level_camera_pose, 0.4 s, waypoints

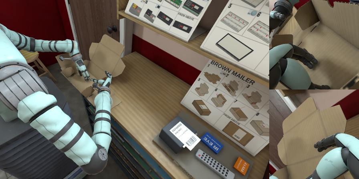R -162 584 650, -69 12 72, 72 -2 69, 81, tips 13 -10 103, 17 88 104, 4 90 105. L -287 671 730, 2 100 -2, -73 3 69, 48, tips 13 -9 104, 18 -70 105, 3 -70 105. Base. Camera 1536, 5 72 69, 100 -7 0
R459646413431512572572498569081t500500500i500500500m500500500 L428668432502600498427503569048t500500500i500500500m500500500 B500500500

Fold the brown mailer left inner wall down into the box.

R455648408430512570571503570081 L429670433504600497428505569033t494496501
